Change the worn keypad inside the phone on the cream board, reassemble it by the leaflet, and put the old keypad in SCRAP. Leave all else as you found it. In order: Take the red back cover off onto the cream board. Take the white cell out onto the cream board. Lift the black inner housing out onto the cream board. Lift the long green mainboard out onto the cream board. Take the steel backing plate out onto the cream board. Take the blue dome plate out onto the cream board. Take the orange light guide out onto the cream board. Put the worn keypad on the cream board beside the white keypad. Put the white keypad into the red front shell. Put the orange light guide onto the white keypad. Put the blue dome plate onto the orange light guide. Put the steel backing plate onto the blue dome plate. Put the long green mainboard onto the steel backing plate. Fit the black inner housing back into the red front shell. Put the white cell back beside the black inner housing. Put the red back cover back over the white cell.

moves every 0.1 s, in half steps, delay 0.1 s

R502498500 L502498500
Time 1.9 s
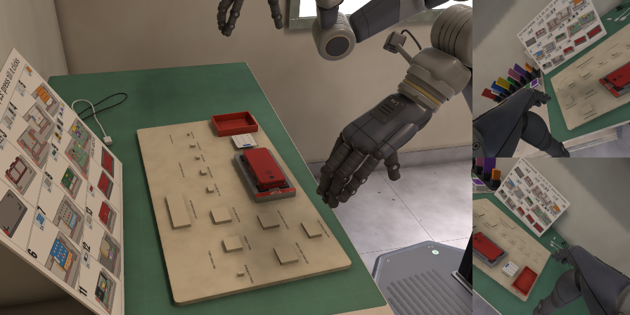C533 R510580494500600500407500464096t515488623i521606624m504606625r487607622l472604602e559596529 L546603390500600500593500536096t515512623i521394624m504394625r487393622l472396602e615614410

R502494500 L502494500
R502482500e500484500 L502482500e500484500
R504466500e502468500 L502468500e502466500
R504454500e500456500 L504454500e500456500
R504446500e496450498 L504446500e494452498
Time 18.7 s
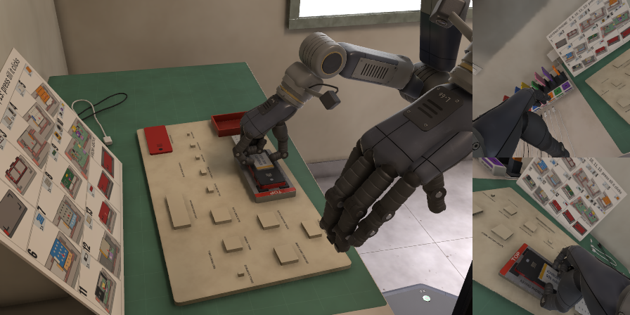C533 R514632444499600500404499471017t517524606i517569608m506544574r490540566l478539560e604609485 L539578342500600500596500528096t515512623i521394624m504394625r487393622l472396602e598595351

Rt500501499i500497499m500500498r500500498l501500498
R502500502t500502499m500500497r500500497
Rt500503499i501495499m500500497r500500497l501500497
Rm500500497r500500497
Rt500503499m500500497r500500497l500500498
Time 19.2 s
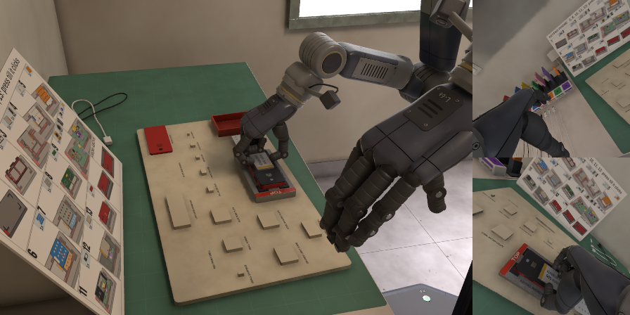C533 R514632444499600500404499471017t517524606i517569608m506544571r490540563l479539557e604609485 L539578342500600500596500528096t515512623i521394624m504394625r487393622l472396602e598595351

Rm500500497r500500497l500500498
Rm500500497r500500497l500500498
hold
Rm500500497r500501498l500501498
R502498502
R502496502
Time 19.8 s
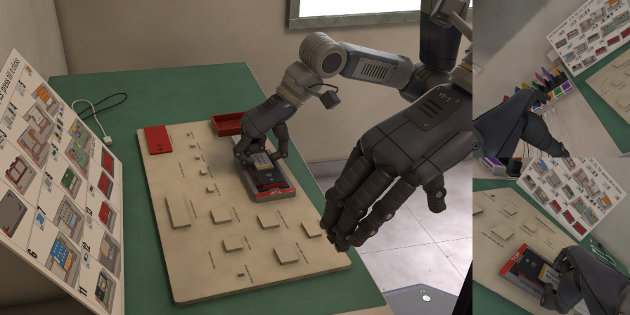C533 R514632444499600500404499471017t517524607i517569608m506544566r490540559l479540553e604609485 L539578342500600500596500528096t515512623i521394624m504394625r487393622l472396602e598595351

R502494502m500501499r499501499l500501499
R502490500
R502486500
R504484498
R509484487
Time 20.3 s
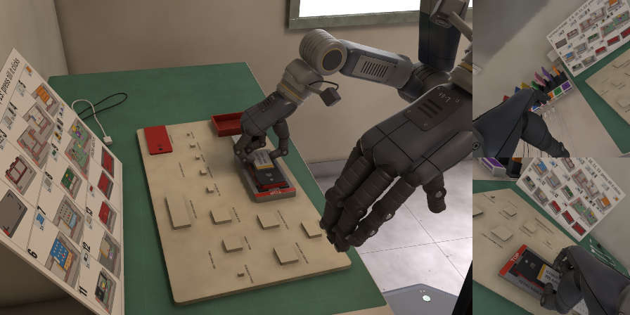C533 R514630444499600500404500471017t517524607i517569608m506545564r490541557l478541552e603609485 L539578342500600500596500528096t515512623i521394624m504394625r487393622l472396602e598595351

R514486469
R526492448498500500500
R535498428
R542504419498500498500
R544506413496500498500
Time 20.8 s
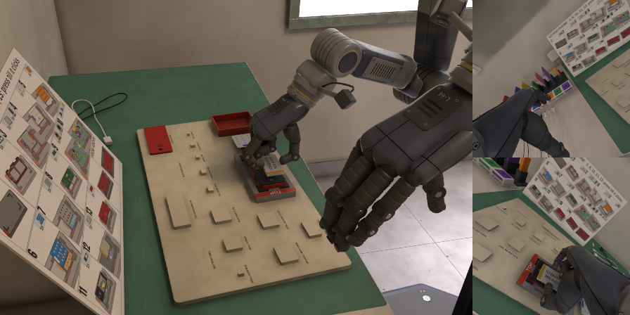C533 R520628431500600499404500471017t517524607i517569608m506545564r490541557l478541552e599609485 L539578342500600500596500528096t515512623i521394624m504394625r487393622l472396602e598595351

R543506411
R542506413496500500500e450496494
R540510421496500500500
R535516430
R528522452
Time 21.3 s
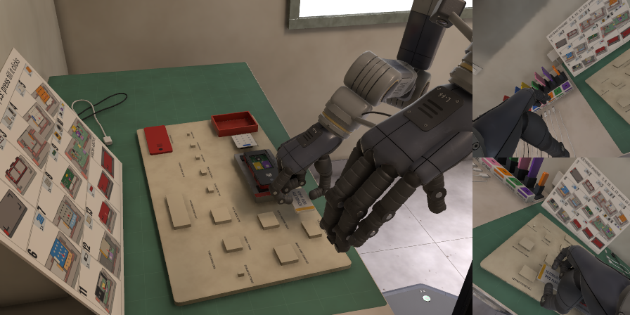C533 R531631407500600497404500471017t517524607i517569608m506545564r490541557l478541552e587608483 L539578342500600500596500528096t515512623i521394624m504394625r487393622l472396602e598595351

R516526475
R507522490
R502514498498498500500
R502508502
R502506502t500502499i500496498r500501500
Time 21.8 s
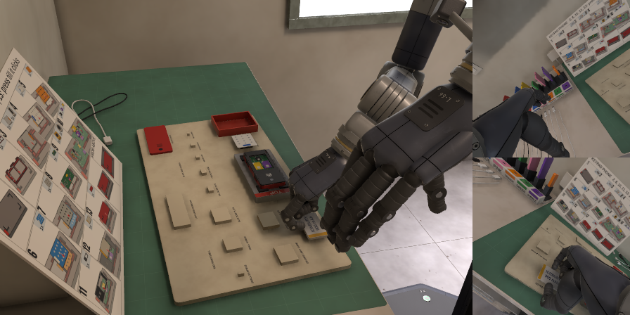C533 R534636402501600496404500471017t517524606i517569608m506545564r490541557l478541552e587608482 L539578342500600500596500528096t515512623i521394624m504394625r487393622l472396602e598595351

R502504502t500501500i500499500
Rt500499500i500501500r500499500
Rt500498500i500502500r500499500
Rt500496500i500504500
hold
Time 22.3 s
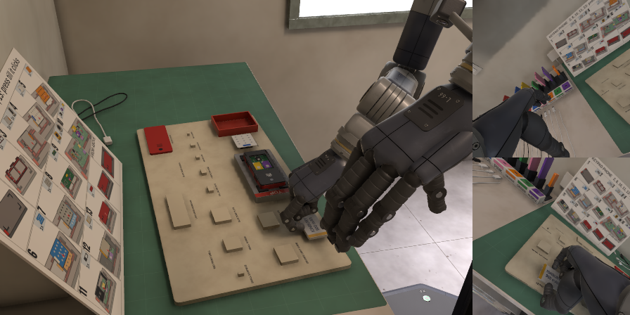C533 R534637402501600496404499471019t517523607i517570608m506545564r490541557l478541552e588608482 L539578342500600500596500528096t515512623i521394624m504394625r487393622l472396602e598595351

Rt500499500m500499503r500500502l500500502
Rm500499506r500500504l500499504
Rt499501500m500499507
Rm500500506l501498503
Rm500500504r500500502l501499503
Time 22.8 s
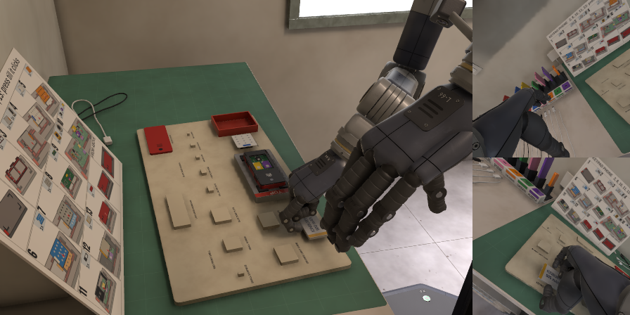C533 R534637402501600496404499471022t517521607i517573608m506543571r490541561l478540556e588608482 L539578342500600500596500528096t515512623i521394624m504394625r487393622l472396602e598595351

Rr500500502l501499503
Rr500500502
R500498502m500500501r500500502
R500492502r500500502l500500501
R500484504t500497500i499504500
R495472516t499494501i498506500
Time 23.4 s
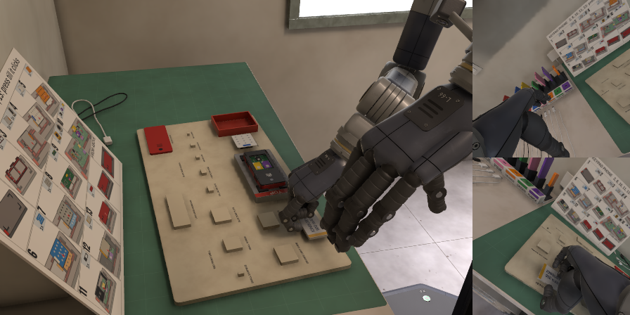C533 R533636402501600496404499471022t516521607i517573608m506543574r490541565l479539559e587608482 L539578342500600500596500528096t515512623i521394624m504394625r487393622l472396602e598595351

R485466535i499505500
R471472562502502500500
R460482585
R455488597504500500500t500499500
R455492599
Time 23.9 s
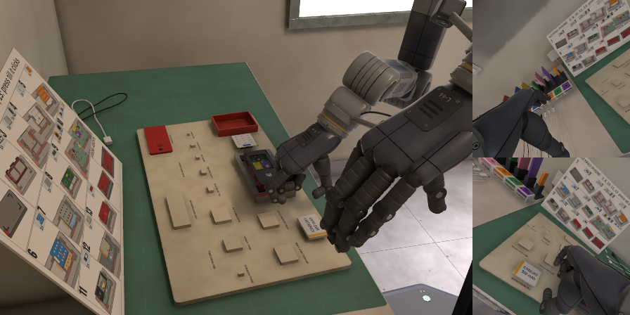C533 R526629417501600497404500471030t515516608i516579608m506543574r490541565l479539560e595609485 L539578342500600501596500528096t515512623i521394624m504394625r487393622l472396602e598595351

R455494595504500498500
R458498587504500500500
R469508566504500500500
R481514543
R491508519
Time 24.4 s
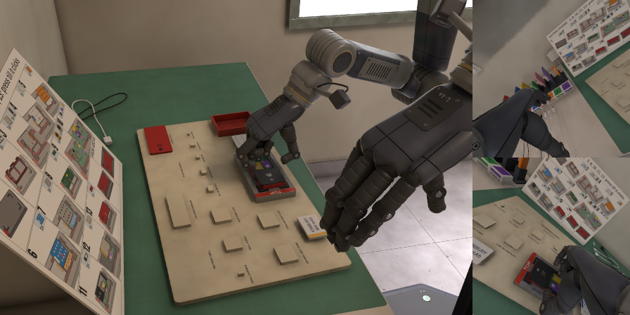C533 R516630439501600500404501471031t516515608i516579608m506543574r490541565l479539560e601609485 L539578342500600500596500528096t515512623i521394624m504394625r487393622l472396602e598595351

R500502506
hold
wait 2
R502506500
R502512500
R502510500
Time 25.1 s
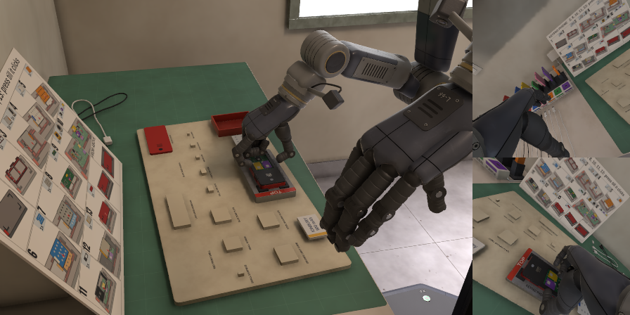C533 R515632441501600501404501471031t516515608i516579608m506543574r490541565l479539560e602609485 L539578342500600500596500528096t515512623i521394624m504394625r487393622l472396602e598595351

R502506500
hold
hold
R500500502t500503499i500496500
Rt501505499i501495500
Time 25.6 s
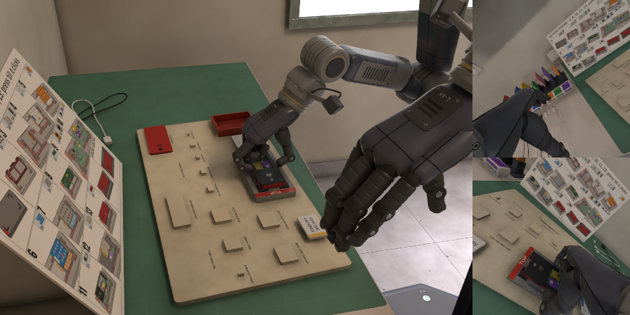C533 R515633440501600501404501471030t516515607i516578608m506543574r490541565l479539560e602609485 L539578342500600500596500528096t515512623i521394624m504394625r487393622l472396602e598595351

hold
Rt500501499i500499499
Rt500504499i500496499m500500499l500500499
Ri500495498m500500497r500500498l501500497
Rr500500497
Rt500505499m500500497l501500497
Ri501494499m500500497r500500497l500500498
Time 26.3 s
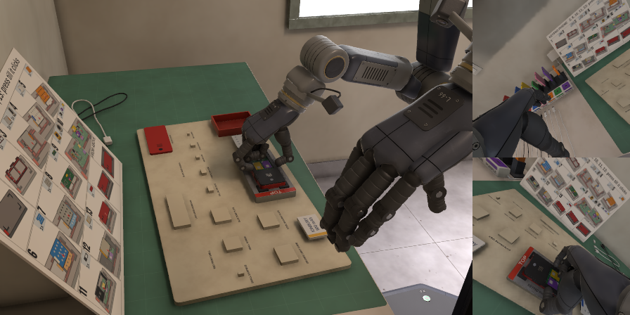C533 R515633441501600501404501471027t516517607i516576608m506543571r490541563l479539557e602609485 L539578342500600500596500528096t515512623i521394624m504394625r487393622l472396602e598595351

Rt500506499m500500497r500500497l500500498
Rt500507498i501492498m500500497l500501498
Rm500500497r500501497l501501498
hold
R502498500m500500497r500501497l500501498
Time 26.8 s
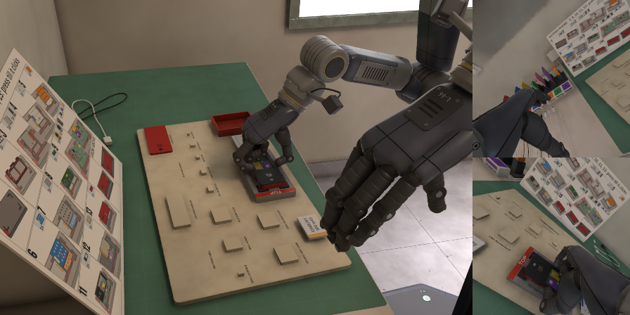C533 R515633441501600501404501471027t516518607i516576608m506544567r490541559l479540554e602609485 L539578342500600500596500528096t515512623i521394624m504394625r487393622l472396602e598595351

R502496500
R502492500
R502488500m500501498r500501499l500501499
R502484500
R498484502
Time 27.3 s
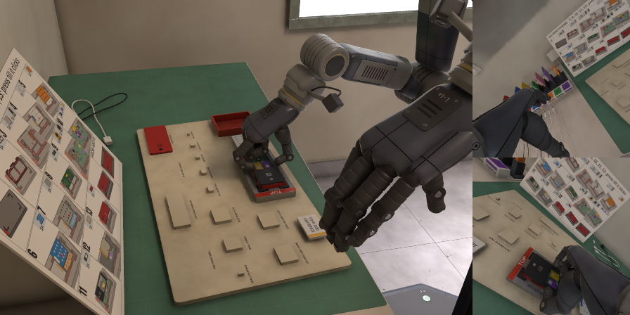C533 R515631440501600501404501471027t516518607i516576608m506544563r490542557l478541552e601609485 L539578342500600500596500528096t515512623i521394624m504394625r487393622l472396602e598595351

R482484503
R462486505
R437494508498500500500
R417500508
R405502509496500500500e413482514
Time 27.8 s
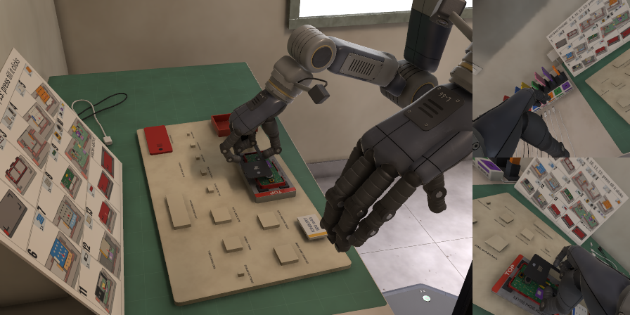C533 R504629441501600500404501471027t516518607i516576608m506545563r490542557l478542551e587608486 L539578342500600500596500528096t515512623i521394624m504394625r487393622l472396602e598595351

R403502509494500500500e413476514
R401504511494502500500e417470510
R403506509
R409510509496500502500
R421518508496500502500
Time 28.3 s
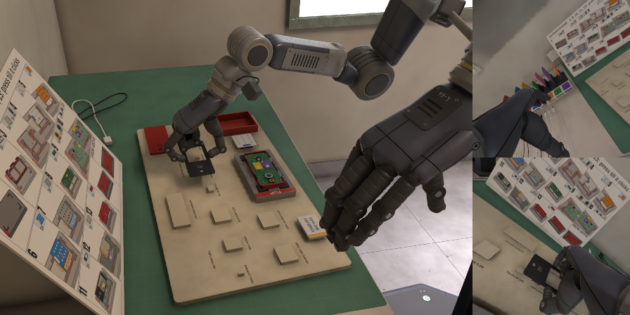C533 R477630444503600496404502471027t516518607i516576608m506545563r490542557l478542551e565600489 L539578342500600500596500528096t515512623i521394624m504394625r487393622l472396602e598595351

R449526506
R476528502498500502500
R494522502
R502514502
R504510500
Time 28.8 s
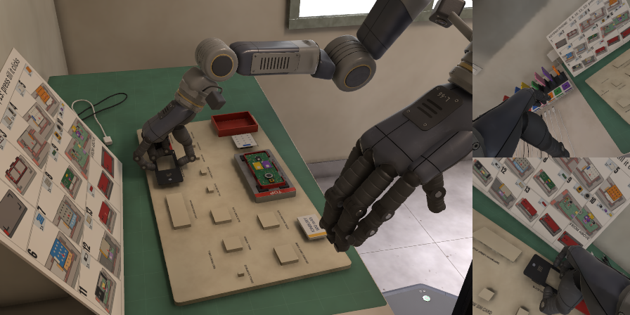C533 R467636444503600494404501471027t516518607i516576608m506545563r490542557l478542551e561597488 L539578342500600500596500528096t515512623i521394624m504394625r487393622l472396602e598595351

R502506500t500505499i501494498
Rt500501500i500498500
Rt500499500i500501500
Rt499498501i500503500
hold
Rt500499500
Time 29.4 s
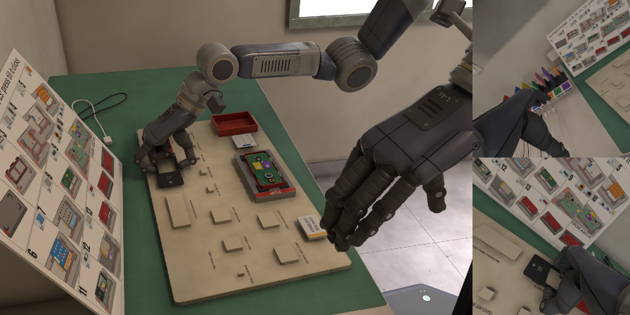C533 R467638444502600494404501471030t516517608i516578608m506545563r490542557l478542551e561597488 L539578342500600500596500528096t515512623i521394624m504394625r487393622l472396602e598595351

Rm500499503r500499502l500499502
Rm500499507l501498503
Rt500499500m500499508r500498506l501497504
Ri500499500m500500506r500500504l500499505
Rm500500505r500499503
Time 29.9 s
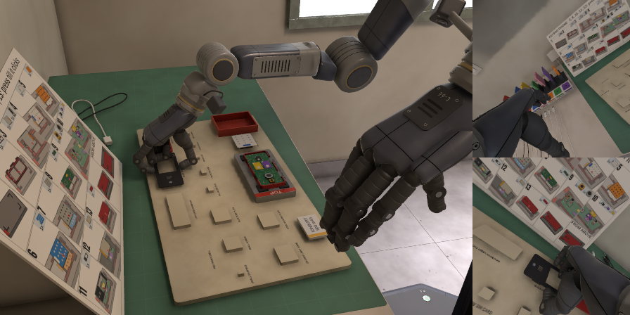C533 R467638444502600494404501471031t516515607i516579608m506543571r490541562l479539556e561597488 L539578342500600500596500528096t515512623i521394624m504394625r487393622l472396602e598595351

Rr500500502l500500503
Rr500500502
Rr500500502
Rr500500502l500500501
hold
Rr500500501
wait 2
R502494500
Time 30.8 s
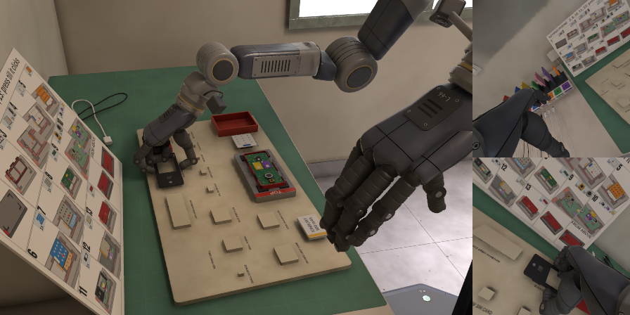C533 R467638444502600494404500471030t516515607i516578608m506543574r490540566l478539560e561597488 L539578342500600500596500528096t515512623i521394624m504394625r487393622l472396602e598595351

R502486500
R510476501t500501499
R522464500
R547466493502500500500
R575476485
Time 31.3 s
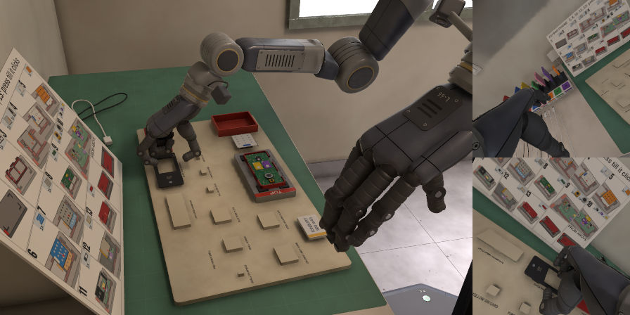C533 R472631444502600495404500471029t516516607i516578608m506543574r490540566l478539560e564599488 L539578342500600500596500528096t515512623i521394624m504394625r487393622l472396602e598595351

R595486483504500500500
R604492481504500500500
R606496482504500500500
R606496482506498500500
R602498481
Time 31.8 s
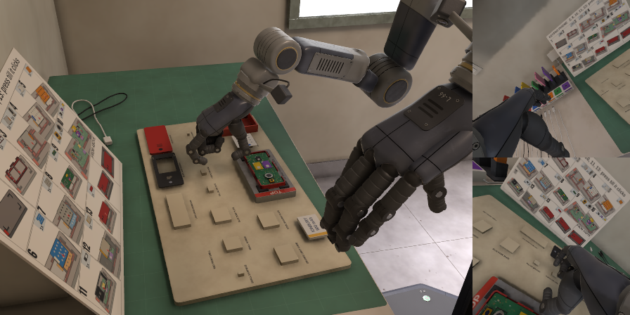C533 R499629439500600498404500471029t516516607i516578608m506543574r490540566l478539560e585607487 L539578342500600500596500528096t515512623i521394624m504394625r487393622l472396602e598595351

R595502483504500498500
R575510487
R549516491
R526514496
R510508499
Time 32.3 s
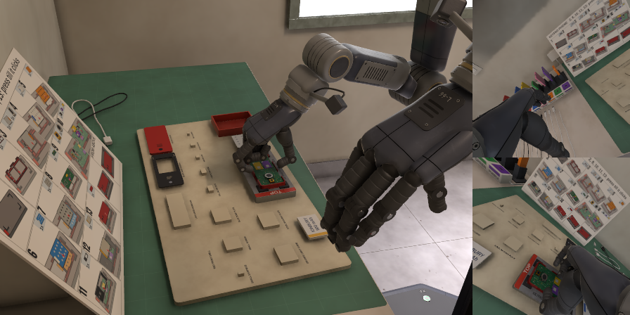C533 R516631436501600500404501471029t516516607i516578608m506543574r490540566l478539560e600609485 L539578342500600500596500528096t515512623i521394624m504394625r487393622l472396602e598595351

hold
hold
hold
R502506502
R502512502500498500500
R502512502
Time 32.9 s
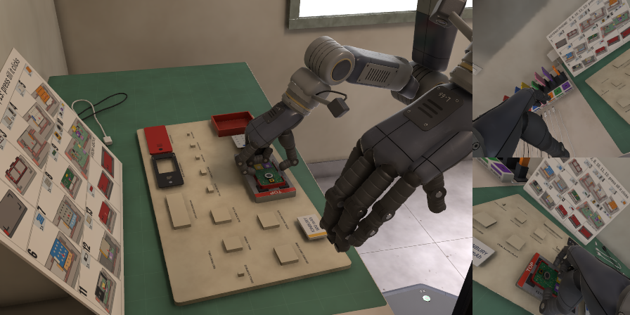C533 R516633435501600500404501471029t516516607i516578608m506543574r490540566l478539560e600609485 L539578342500600500596500528096t515512623i521394624m504394625r487393622l472396602e598595351

R502508502
hold
hold
Rt500504500i500496500
Rt500505500
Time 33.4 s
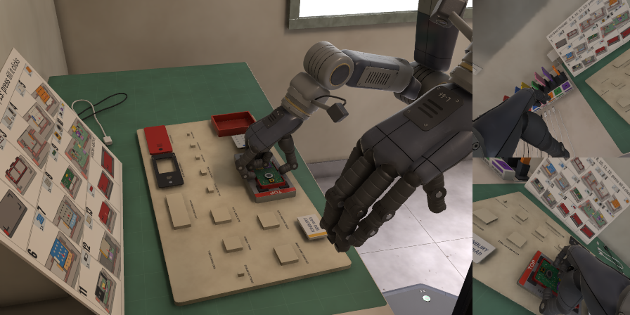C533 R516634436501600500404501470028t516517607i516577608m506543574r490540566l478539560e601609485 L539578342500600500596500528096t515512623i521394624m504394625r487393622l472396602e598595351

Ri501495500
Rt501503500i501495500
Rt500499499i500498499
Rt500501499i500497498m500500498r500500498l501500498
Rm500500497r500500497
Rt500503499m500500497l501500497
Ri500497500m500500497r500500497
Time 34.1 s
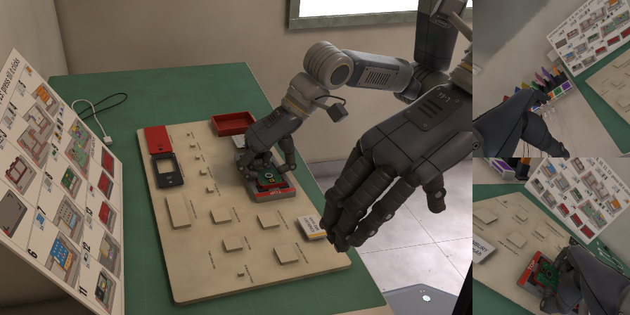C533 R516634436501600500404501470023t516520606i517573607m506543572r490540563l479539558e601609485 L539578342500600500596500528096t515512623i521394624m504394625r487393622l472396602e598595351

Rm500500497r500500497l500500498
Rm500500497l500501498
Rm500500497r499501498
R502498502
R502496502
